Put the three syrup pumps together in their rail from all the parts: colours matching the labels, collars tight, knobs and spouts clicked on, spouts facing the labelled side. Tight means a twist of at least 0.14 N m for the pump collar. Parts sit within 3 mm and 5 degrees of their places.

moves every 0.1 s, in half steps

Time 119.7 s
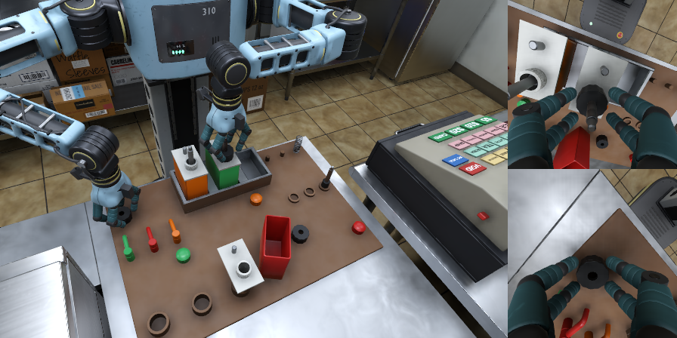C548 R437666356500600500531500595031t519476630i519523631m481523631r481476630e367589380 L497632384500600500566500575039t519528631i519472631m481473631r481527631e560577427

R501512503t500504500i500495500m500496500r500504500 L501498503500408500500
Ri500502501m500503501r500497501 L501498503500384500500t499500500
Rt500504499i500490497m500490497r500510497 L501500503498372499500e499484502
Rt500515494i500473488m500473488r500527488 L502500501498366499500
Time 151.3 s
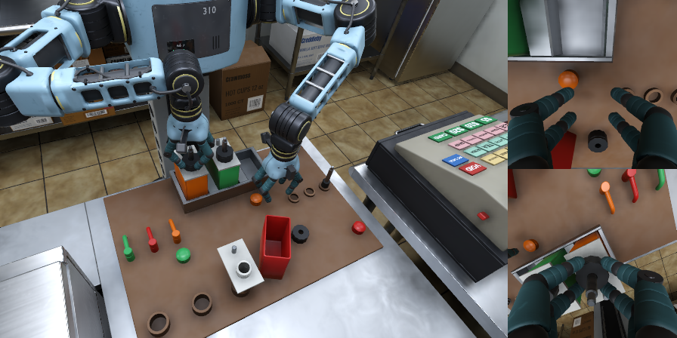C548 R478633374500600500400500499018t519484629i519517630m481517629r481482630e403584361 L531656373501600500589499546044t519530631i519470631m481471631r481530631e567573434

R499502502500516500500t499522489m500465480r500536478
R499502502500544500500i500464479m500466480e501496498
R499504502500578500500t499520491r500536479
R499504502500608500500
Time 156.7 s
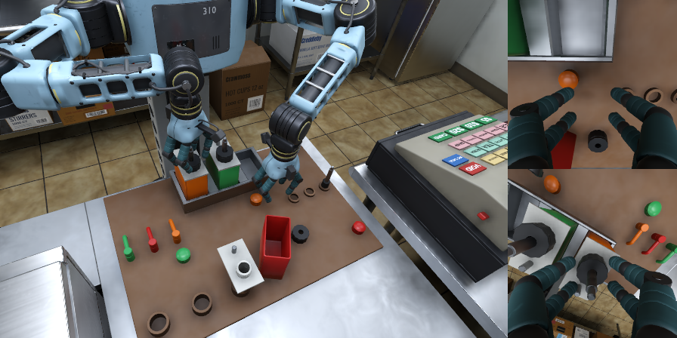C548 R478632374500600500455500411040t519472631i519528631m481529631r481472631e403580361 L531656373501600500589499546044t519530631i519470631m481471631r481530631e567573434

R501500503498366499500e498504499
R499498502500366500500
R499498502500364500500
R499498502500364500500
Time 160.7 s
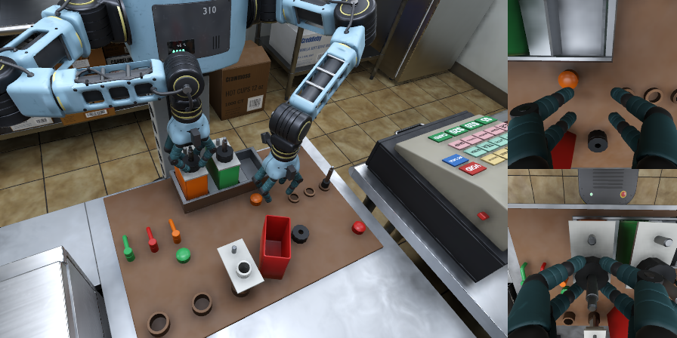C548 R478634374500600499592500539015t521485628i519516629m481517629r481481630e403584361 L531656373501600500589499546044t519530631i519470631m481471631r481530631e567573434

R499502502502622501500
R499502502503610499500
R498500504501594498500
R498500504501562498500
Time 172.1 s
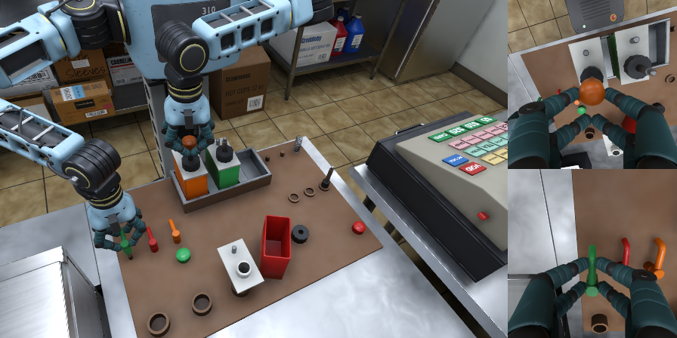C548 R446655334503600494589500546004t518490629i519510629m481514630r481485630e377590372 L479618369500600500598500521027t518521631i519478631m481491627r481507627e536558421

Rr500521490 L503506504
L503510504
Rt500509496i500485493m500478489r500522489 L501512503
L501514503t500491497i500515495m500499500r500501500
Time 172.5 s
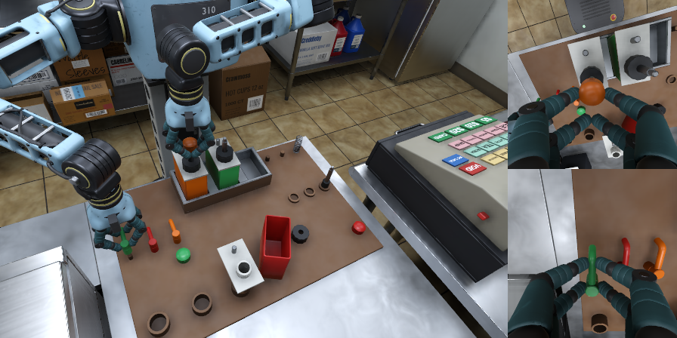C548 R446655334503600494589500546004t518490629i519510629m481514630r481485630e377590372 L479619369500600500598500521027t518521631i519478631m481491627r481507627e536559421

L500512504t500493498i500511497
L500508504t500498499i500504499m500499500r500501500
L501506503t500501500i500499500
Lt500503500i500497500m500497500r500503500
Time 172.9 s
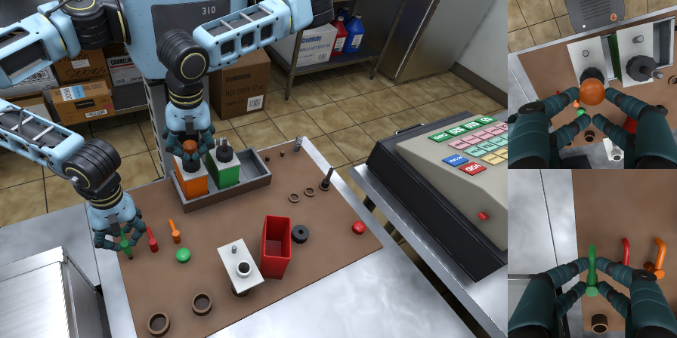C548 R446655334503600494589500546004t518490629i519510629m481514630r481485630e377590372 L479622369500600500598500521029t518522631i519477631m481491627r481508627e536559421

Lt500505500i500495500m500495501r500505501
Lt500507500i500493500m500488503r500514503
R501496503 L503496504t500504500i500497500m500487503r500515503
R501478503 L504480502t500501500i500499500m500489503r500513503
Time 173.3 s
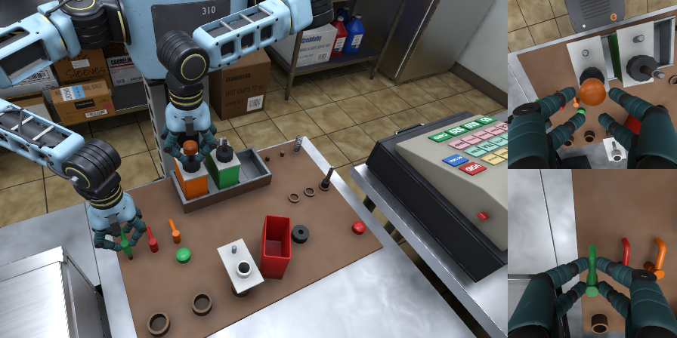C548 R446655334503600494589500546004t518490629i519510629m481514630r481485630e377590372 L479622369500600500598500521041t518528631i519471631m481481629r481518629e536560421

R500454504 L509464500t500502500i500499500m500490502r500511502
R504422509 L523456490499502502500m500493501
R510400516e499470497 L542458476496504503500t500504501i500496500m500492501r500507501
R518384525502500501500 L566478460495508504500t500503500r500505500
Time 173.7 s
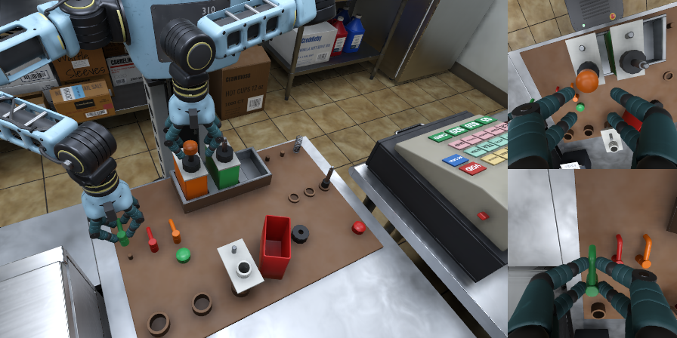C548 R446644335503600494589500546004t518490629i519510629m481514630r481485630e376587373 L483615367499600499598501520044t518530631i519470631m481471631r481529631e537558422

R529382535 L583498449495510504500t500505500i500495500m500494500r500506500
R539388550504498502500 L594520441493512505500i500496500
R548396563 L598534438493512505500t500505500i500495500m500495500r500506500
R555408576504500502500 L597544440490514506500i500496500m500496500
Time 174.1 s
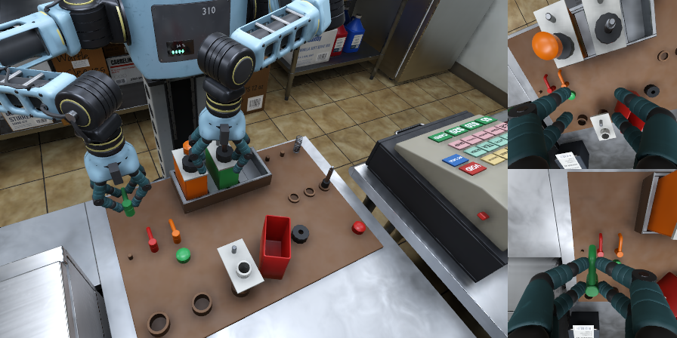C548 R452625342503600494589500546004t518490629i519510629m481514630r481485630e379582370 L497617357496600497599505513054t518535631i519465631m481465631r481535631e543562422

R561420586504500502500 L597548440490514506500t500505500i500494500m500494500r500506500
R569436592504500502500e559468472 L596552442491514504500m500496500r500504500
R574446597504500502500 L596554442491512504500t500505500i500494500m500495500r500505500
R575458602 L593554442489512503500i500496500m500496500
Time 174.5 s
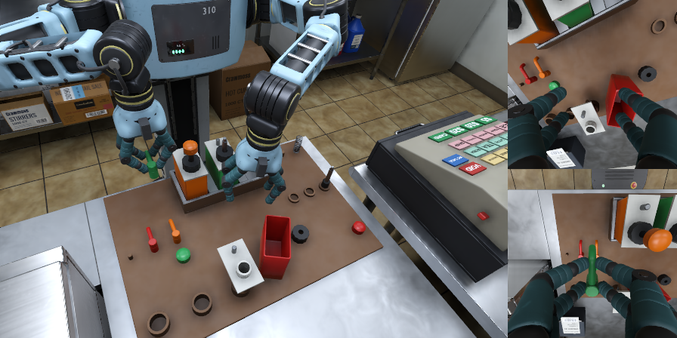C548 R463613357502600495589501546004t518490629i519510629m481514630r481485630e389577366 L514626346491599493599509505065t518541631i519459631m481460631r481540631e547569421

R576464605504500502500 L587552446489510503500
R578474606 L570546457492508503500
R580482607504498500500 L549536471495506502500
R578500606e596482489 L528522485
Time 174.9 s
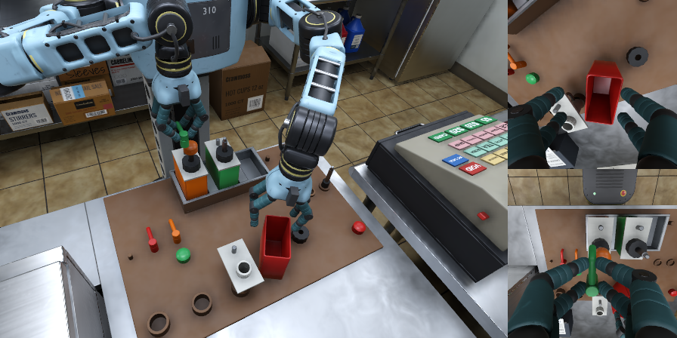C548 R475608372500600496589501546004t518490629i519510629m481514630r481485630e404573362 L526634338488599490599512500069t518543631i519457631m481457631r481542631e545577419

R572520600e593490494
R559546582503500499500e576504497
R544564563504500500500e557516498 L498500504
R527570539e533526497 L498500504498500499500
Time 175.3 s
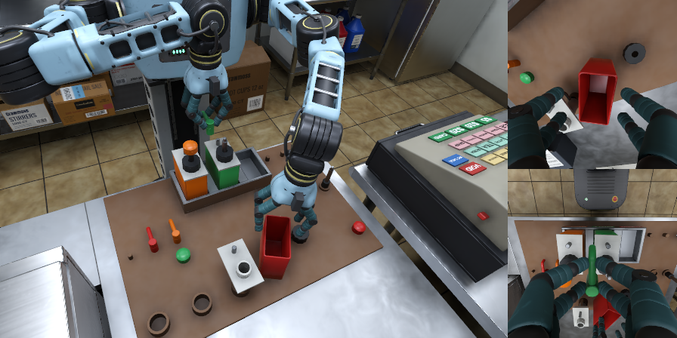C548 R487614388500600498588501547004t518490629i519510629m481514630r481485630e418572361 L528636337488599489599512498070t518543631i519457631m481457631r481542631e544578419

R514562521
R506540510
R502518505
R500506504
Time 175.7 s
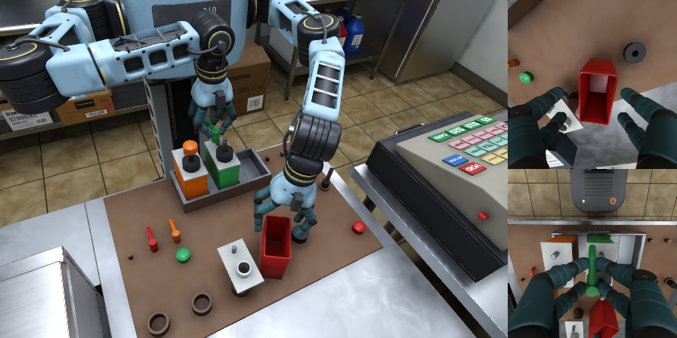C548 R489622391500600499588501547004t518490629i519510629m481514630r481485630e420575361 L528636336488599489599511498070t518543631i519457631m481457631r481542631e545578419

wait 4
Ri500486494r500523489
R499500502 L498498504
hold
hold
hold
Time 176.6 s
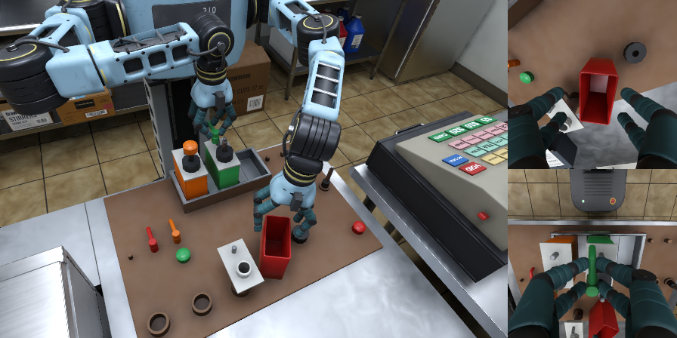C548 R489623391500600499588500547004t518490629i519510629m481514630r481485630e419576361 L528636336488599489599511498070t518543631i519457631m481457631r481542631e545578419

R501502512t500508497i500487494r500522490 L500510504500502500500
R501506523500502500500 L503520504500506500500
R503510533 L504532505499508502500
R504512536500504500500i500488494m500480490r500521490 L504540505499508502500
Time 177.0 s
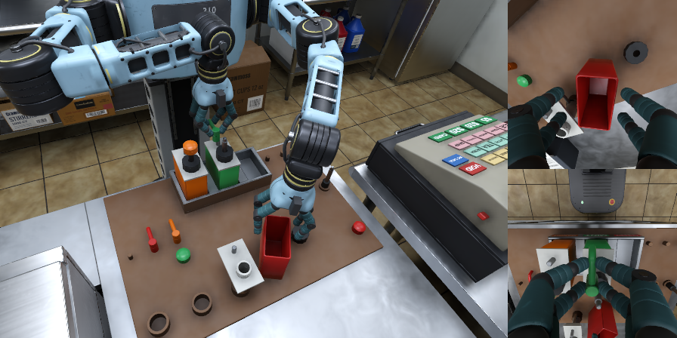C548 R489624394500600499589500546004t518490629i519510629m481514630r481485630e421576361 L528640336488599489599512495070t518543631i519457631m481457631r481542631e544580419

R504512531 L504540505
R503510524502502501500 L503538504t500494500i500506500m500506500r500494500
R501508516t500507497i500489495m500481491r500520491 L501528503498502499500t500497500i500504500m500504500r500496500
R500508509r500519491 L498520504t500487499i500519498m500519498r500481498
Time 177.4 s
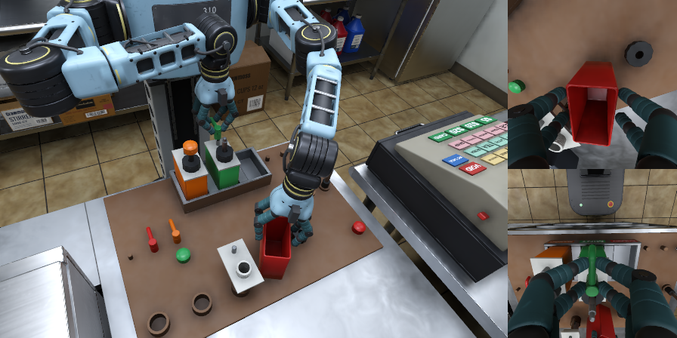C548 R490626398500600500589500545004t518490629i519510629m481514630r481485630e424577361 L529645336487599489599512493063t518539631i519460631m481460631r481539631e544583419

R500508504 L500512504t500495500i500505500m500505500r500495500
R501508503 Lt500495500i500505500m500505500r500499500
R499510502 Lt500490498i500515497m500516497r500484497
R500512500 Lt500479495i500533490m500533490r500467490
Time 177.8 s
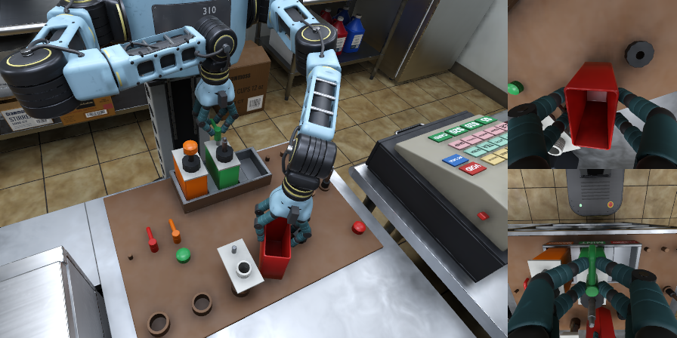C548 R490627398500600500589500545004t518490629i519510629m481514630r481485630e424577361 L529647337487599489599512493052t518534631i519466631m481466631r481534631e545584419

R499514502 Lt500470491i500544481m500545481r500455481
R499516502 L498500504t500473492i500542483m500543482r500458483
R499516502 L498498504t500475493i500539485m500540485r500461485
R499516502 L498494504t500477494i500537487m500537487r500464487
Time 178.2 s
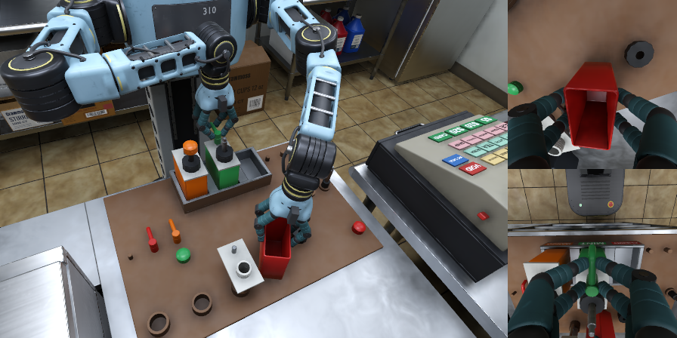C548 R490630398500600500589500545004t518490629i519510629m481514630r481485630e424579361 L529647337488599489599512493050t518533630i519467631m481467631r481532631e545584419

R499514502 L498484504t500479495i500535488m500535488r500466488
R498512504 L498470504i500534489m500534489r500467489
R500508504 L500462504t500480495i500533489m500533489
R501506503 L500462504i500533490r500468490
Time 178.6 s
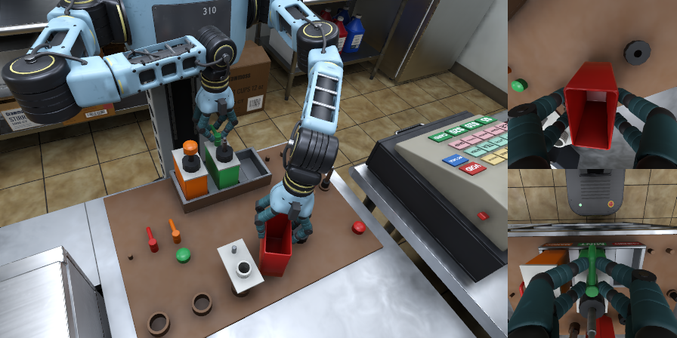C548 R490632398500600500589500545004t518490629i519510629m481514630r481485630e424580361 L529642337487599489599512493050t518533630i519467631m481466631r481533631e545582419

R499506502 L500472504
R499504502
R499500502 Lt500481496
R499496502r500520490
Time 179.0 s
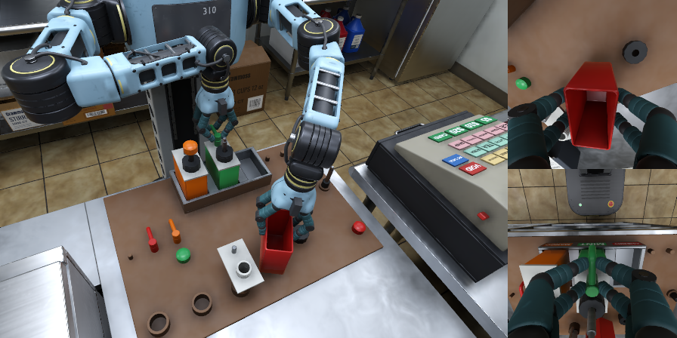C548 R490632398500600500589500545004t518490629i519510629m481514630r481485630e424580361 L529640337487599489599512493050t518533630i519467631m481466631r481533631e545580419

R499494502
R499492502
R498492504
hold
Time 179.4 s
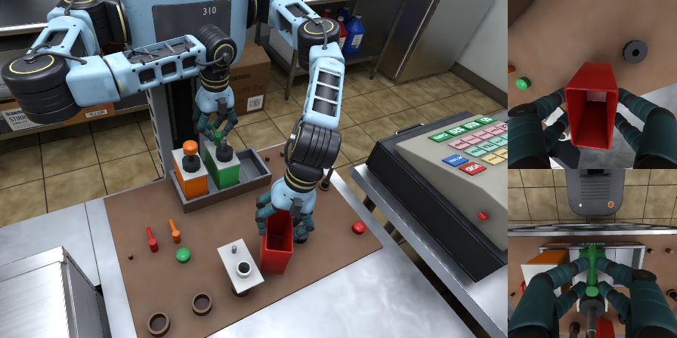C548 R490631398500600500589500545004t518490629i519510629m481514630r481485630e424580361 L529640337487599489599512493050t518533630i519467631m481466631r481533631e545580419

hold
R501496503
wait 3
R498500504
R496504503t500505498i500492496m500485493r500515493
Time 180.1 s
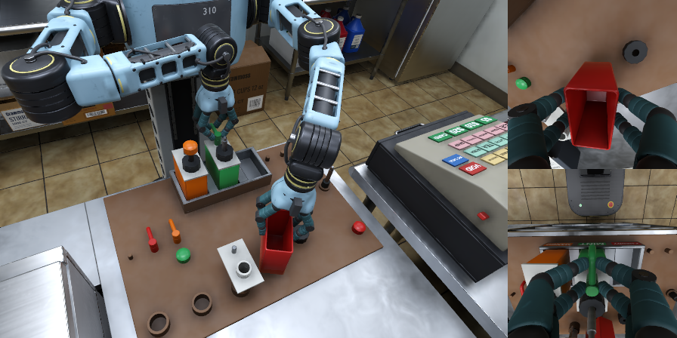C548 R490631398500600500589500545004t518490629i519510629m481514630r481485630e424580361 L529640337487599489599512493050t518533630i519467631m481466631r481533631e545580419

Rt500502499i500497499m500495498r500505498
R498504504t500499500i500501500m500501500r500499500
Rt500497500i500503500m500503500r500497500
Rt500495500i500505500m500504500r500495500
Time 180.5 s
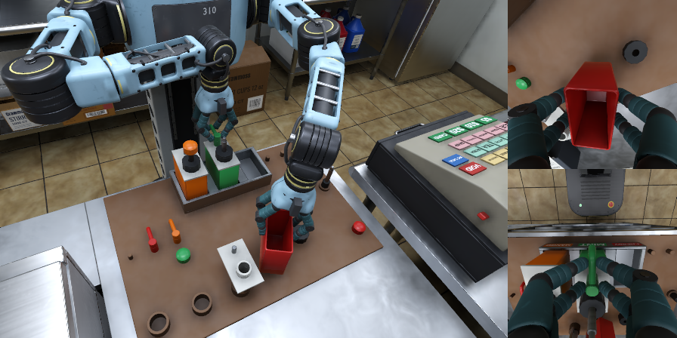C548 R489632398500600500589500545008t518488629i519512629m481516631r481483630e424580361 L529640337487599489599512493050t518533630i519467631m481466631r481533631e545580419

Rt500491501i500508501m500506500r500493500
R499498502i500507501r500496500
R499480502t500495501i500506501r500498500
R500458500t500496501i500505501m500503500r500498501 L499496506
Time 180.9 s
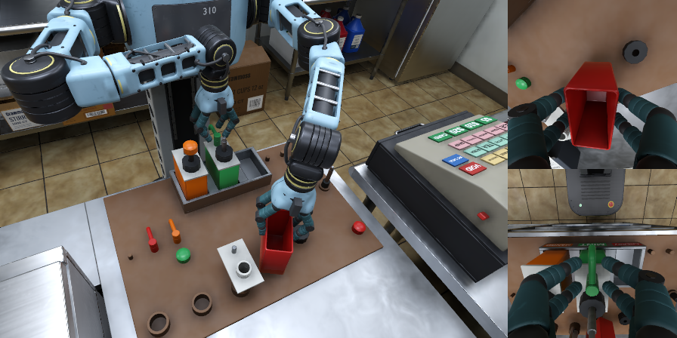C548 R489631398500600500589500545024t518479630i519520630m481522631r481478630e423580361 L529640337487599489599512493050t518533630i519467631m481466631r481533631e545580419

R498430490498500499500i500504501 L494488520500498500500
R498412478t500496501i500505501m500503501r500497501 L491480538500494500500
R496408460496500498500m500503500e482460504 L485472569500484500500
R496420439t500496500i500504500m500504500r500496500e473464504 L477468596500476500500
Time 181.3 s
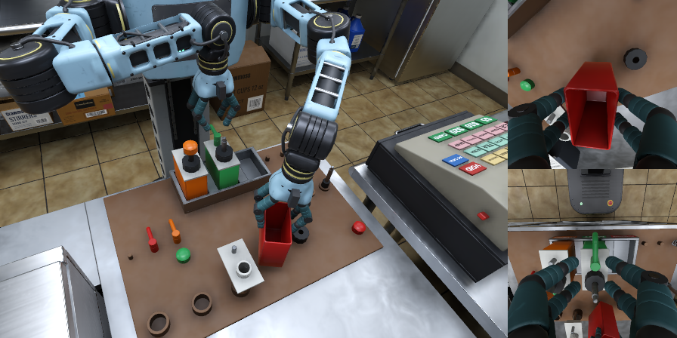C548 R489618394501600499589500545033t518475631i519525631m481524631r481476631e422574361 L527638342488599488599512497050t518533630i519467631m481466631r481533631e552577423

R494442416496500498500 L473466617501470498500
R492466399496498500500t500497500i500504500m500503500r500496500 L468466627502468501500e571442568
R491490387 L466468631502468501500
R489508382494500499500i500502500m500502500 L466468631504466502500
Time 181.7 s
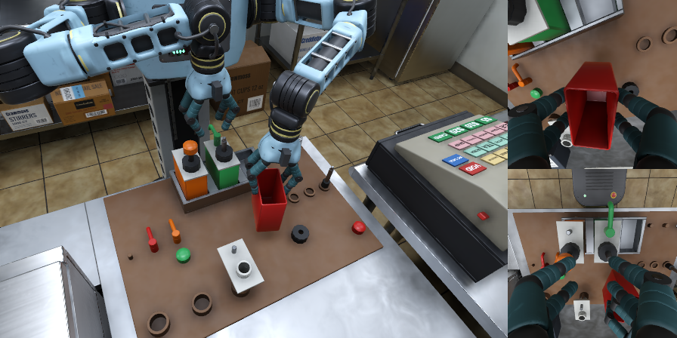C548 R488611381501600498589500546040t518472631i519528631m481528631r481472631e415572361 L523633359491599485599511513050t518533630i519467631m481467631r481533631e566567435

R490524380495500497500 L468472632504466500500
R489536382495500497500 L468474632504466500500
R490546384495500497500 L468480630502468501500
R490556389494500499500 L467488620502472501500e504432556
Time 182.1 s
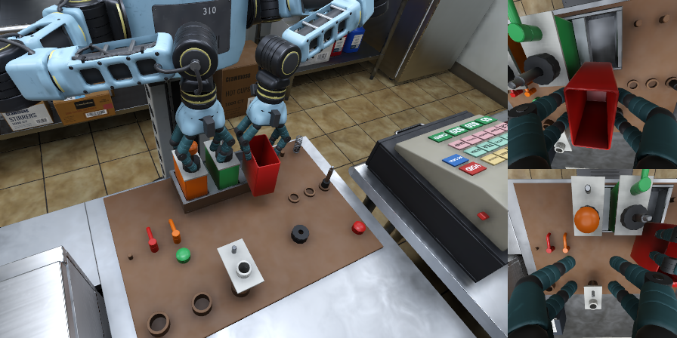C548 R487616358503600497589499546041t518471631i519529631m481529631r481471631e410576361 L517628384495599484593511534050t518533630i519467631m481467631r481533631e573559446

R492570403494500499500 L473502594502478501500e464392547
R492582424494498499500 L484514566502484501500e437378535
R495578450 L495512536e446414522
R496566473495500497500
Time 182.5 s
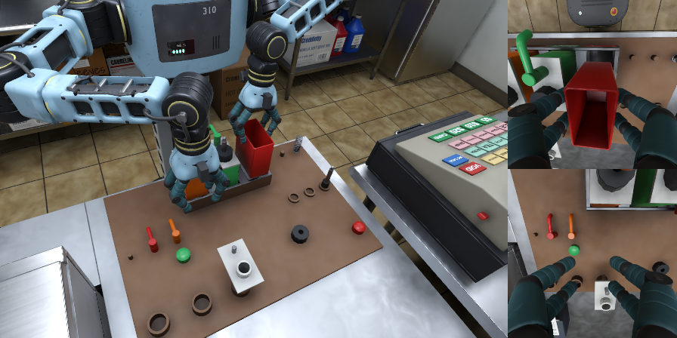C548 R486628343503600495588500547042t518471631i519529631m481529631r481471631e409581360 L513629397496599483589511544050t518533630i519467631m481467631r481533631e566542453

R498542490
hold
hold
L498498504501500498500
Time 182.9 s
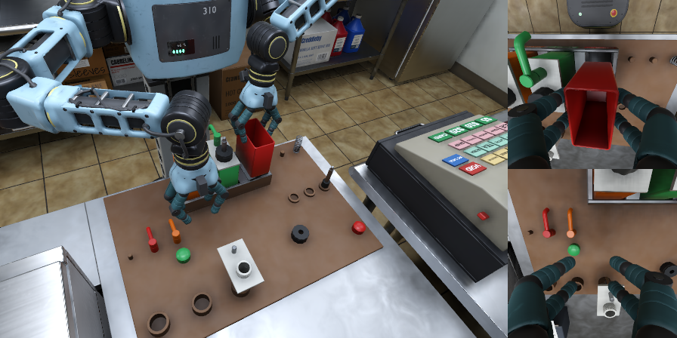C548 R486633342504600493589500546042t518471631i519529631m481529631r481471631e408584360 L514630397496599484589511545050t518533630i519467631m481467631r481533631e565540454

hold
L499500502
hold
R501498503
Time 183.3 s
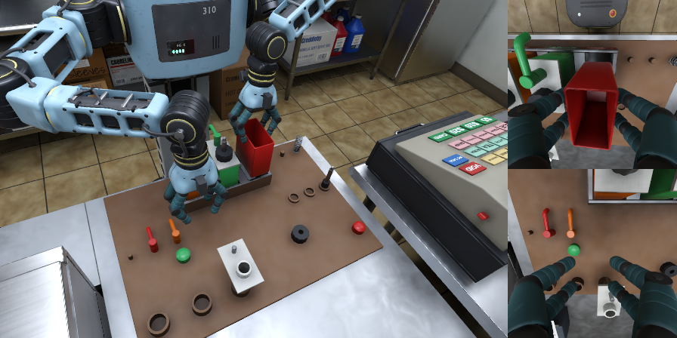C548 R486633342504600493589499546042t518471631i519529631m481529631r481471631e408584360 L514630397496599484589510545050t518533630i519467631m481467631r481533631e564540453

hold
hold
R501498503
L500498500
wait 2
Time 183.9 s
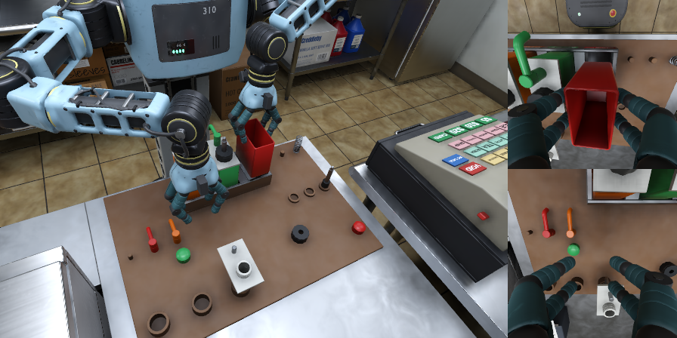C548 R486633342504600493589500546042t518471631i519529631m481529631r481471631e409583360 L514630397496599484589510545050t518533630i519467631m481467631r481533631e564540453

hold
R513496489 L494504511e484486501
R531496471 L493512519501500498500e468472501
R556494448 L493514521e462466500
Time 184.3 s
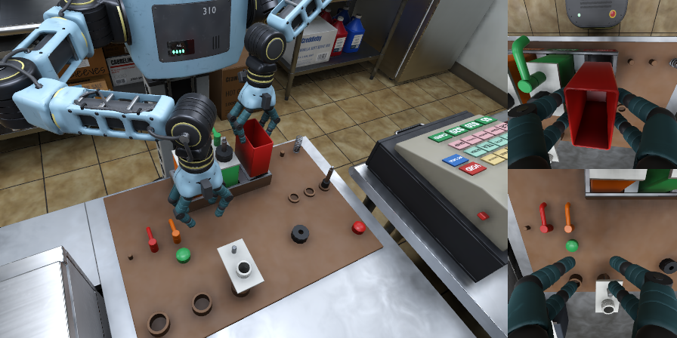C548 R488633339504600493589500546042t518471631i519529631m481529631r481471631e411583360 L513631398496599484589510545050t518533630i519467631m481467631r481533631e562538453

R574494432 L494512520502500496500e466472500
R584494420 L498510512e477482497
R587496419 L501510507e484490496
R574500432 L500508504e489494494
